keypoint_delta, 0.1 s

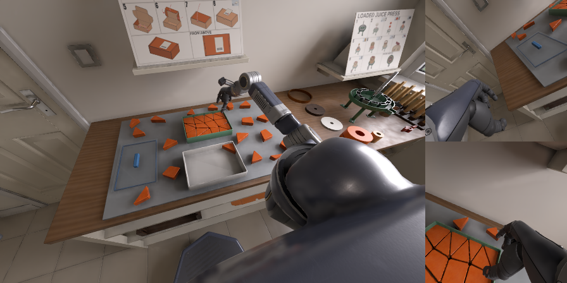R 41 465 645, -32 95 -5, -25 -3 97, 46, tips 16 5 125, 15 89 126, 6 44 75, -10 40 66, -21 39 60. L -508 406 14, 0 100 0, 38 0 -92, 28, tips 15 -17 124, 15 -76 125, 6 -43 74, -10 -40 66, -21 -39 59. Base. Head -33 50. Camera 577, 0 77 64, 100 0 0

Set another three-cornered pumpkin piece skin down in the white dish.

R493513534473498517486487528t500500500i500500500m500500500r500500500l500500500 L500500500498500504501500495t500500500i500500500m500500500r500500500l500500500 B500500500
